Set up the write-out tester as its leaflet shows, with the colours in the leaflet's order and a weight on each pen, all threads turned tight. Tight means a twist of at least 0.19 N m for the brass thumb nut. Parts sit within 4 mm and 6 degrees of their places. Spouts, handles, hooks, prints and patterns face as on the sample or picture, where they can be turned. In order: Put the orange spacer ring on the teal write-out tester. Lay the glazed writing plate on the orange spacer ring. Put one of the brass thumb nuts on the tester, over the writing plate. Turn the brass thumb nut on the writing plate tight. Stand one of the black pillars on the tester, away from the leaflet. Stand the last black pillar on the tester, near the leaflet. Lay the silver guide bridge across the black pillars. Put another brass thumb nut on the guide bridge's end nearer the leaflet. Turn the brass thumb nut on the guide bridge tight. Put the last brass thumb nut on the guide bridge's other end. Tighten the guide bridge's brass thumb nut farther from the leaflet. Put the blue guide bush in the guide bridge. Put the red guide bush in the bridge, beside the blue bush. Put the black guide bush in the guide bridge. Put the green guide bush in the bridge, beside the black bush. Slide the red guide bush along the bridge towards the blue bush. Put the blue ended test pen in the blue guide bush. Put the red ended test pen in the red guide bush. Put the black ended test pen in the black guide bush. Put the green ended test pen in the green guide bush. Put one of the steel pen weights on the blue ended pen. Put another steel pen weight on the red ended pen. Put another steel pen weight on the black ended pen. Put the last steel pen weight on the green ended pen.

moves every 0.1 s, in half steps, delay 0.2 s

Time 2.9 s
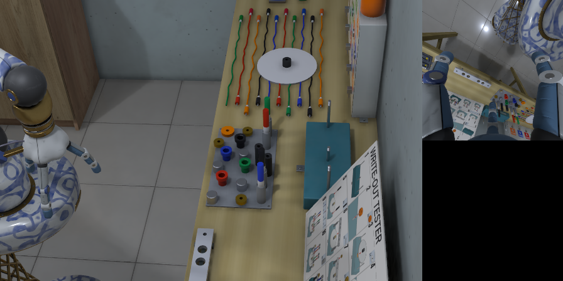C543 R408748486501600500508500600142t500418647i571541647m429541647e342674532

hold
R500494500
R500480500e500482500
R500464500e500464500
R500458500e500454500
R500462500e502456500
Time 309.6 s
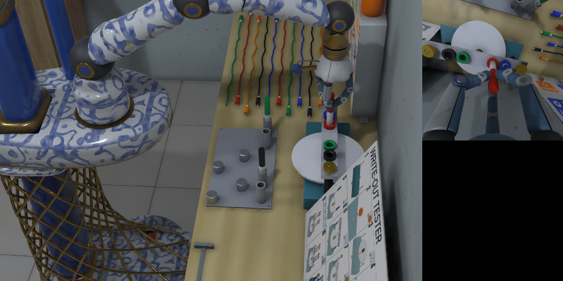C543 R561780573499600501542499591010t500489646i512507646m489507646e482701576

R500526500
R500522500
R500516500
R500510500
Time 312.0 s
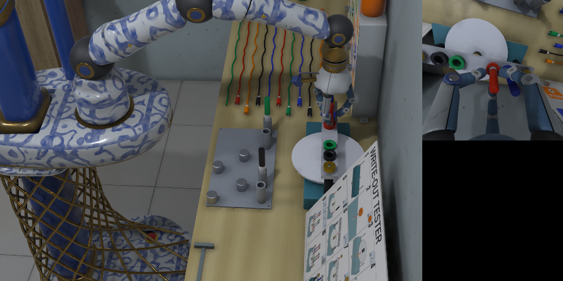C543 R561787573499600501542499591028t500478646i519511647m481511647e483703576

R498450498
R484458493
R464472483500502500500
R436490468
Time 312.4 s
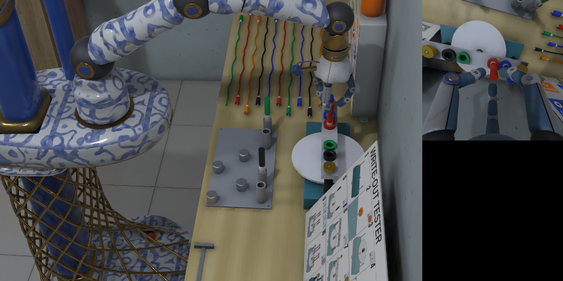C543 R560777572500600501542499591029t500477646i519511647m480512647e480699576

R416504458500502500500
R405514455500502500500
R402518453500504500500
R404522453
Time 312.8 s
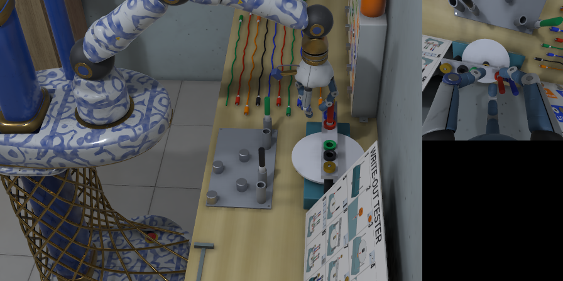C543 R543778564501600501544499590029t500477646i519511647m480512647e468686573

R407526456498502500500
R416526460
R429524466498502502500
R450524474500502502500
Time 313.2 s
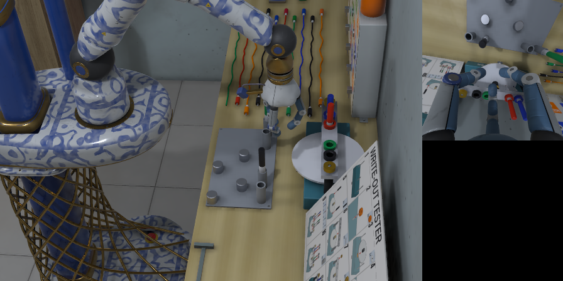C543 R524783555502600500545499589029t500477646i519511647m480512647e456678570

R466526485
R482524494
R493518497
R500510500
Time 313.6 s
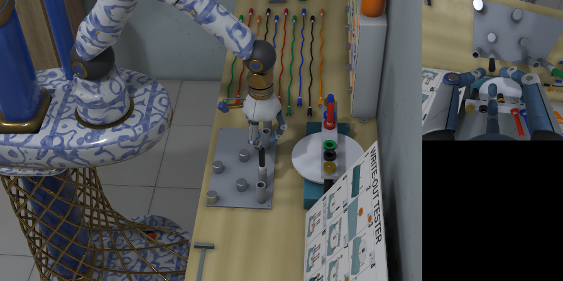C543 R516788551501600500546499589029t500477646i519511647m480512647e453677569

R502506500
hold
hold
hold
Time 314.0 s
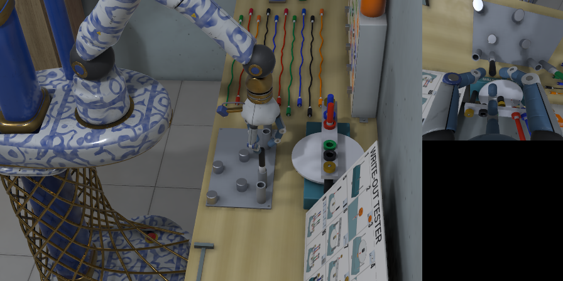C543 R516790550501600500546500589029t500477646i519511647m480512647e454678568

hold
R500504500
R500510498
R500512498
R500512500
R498510500
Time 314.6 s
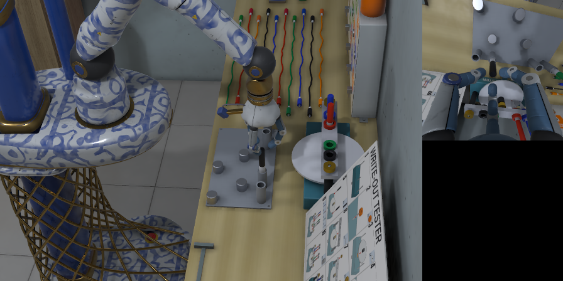C543 R516792550501600500546500589029t500477646i519511647m480512647e455678568

R500510500
R500510500
R500512500
R498512500
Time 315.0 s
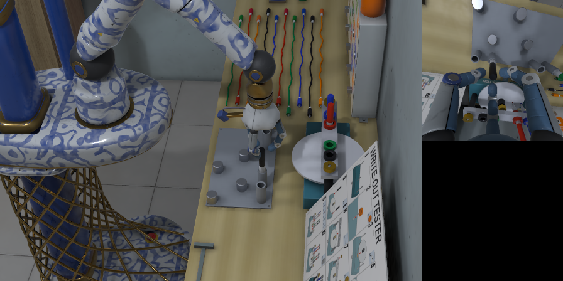C543 R516794550501600500546500589029t500477646i519511647m480512647e456679567

R500510500
R500510500
R500510500
R500510500
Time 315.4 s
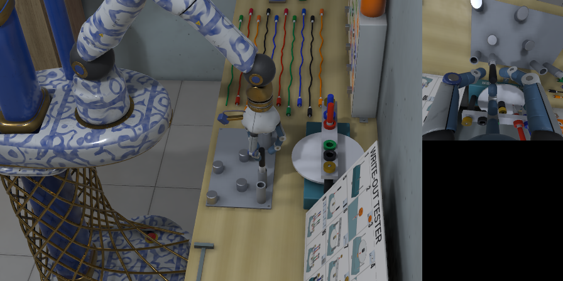C543 R516797550501600500546500589029t500477646i519511647m480512647e457680567

R500512500
R500512500
R500510500
R500510500
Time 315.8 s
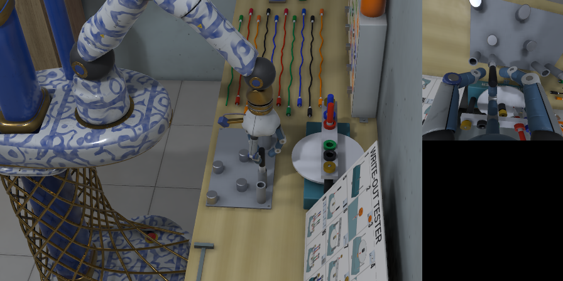C543 R516799550501600500546500589029t500477646i519511647m480512647e459681566

R500510500
R500506498
hold
R500500500
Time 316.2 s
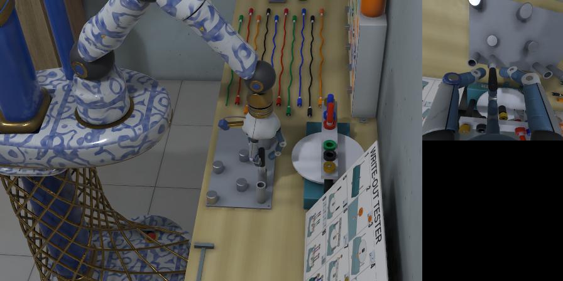C543 R516801550501600500546500589029t500477646i519511647m480512647e460682566

Rt500502500i497498500m502498500
Rt500505500i495497500m504497500
Rm504497500
Rt500505500i495497500m505498500
Rt500505500i495497500m505498500
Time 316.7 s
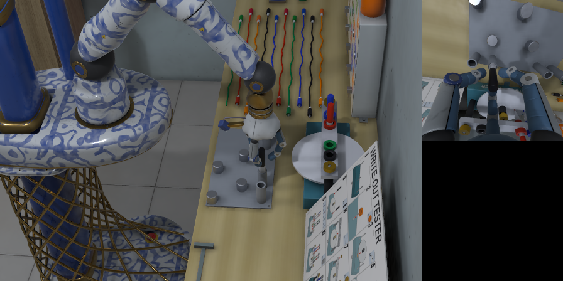C543 R516801550501600500546500589023t500481646i516509647m482510647e460682566

Rt500505500i495497500m505498500
Rt500505500i495497499m505497500
Rt500503499i495497497m504497498
Rt500509495i486492492m512492492
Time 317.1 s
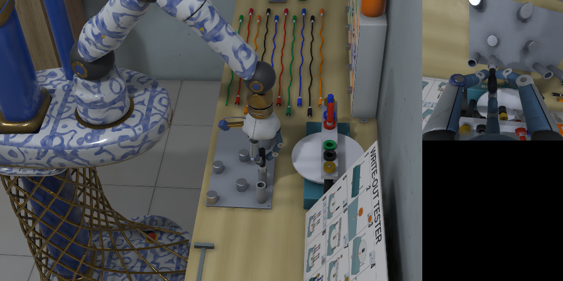C543 R516801550501600500546500589013t500485647i512507648m487508647e460682566

Rt500516491i479488486m520488486
Rt500513493i483490489m516491490
Ri484491490
hold
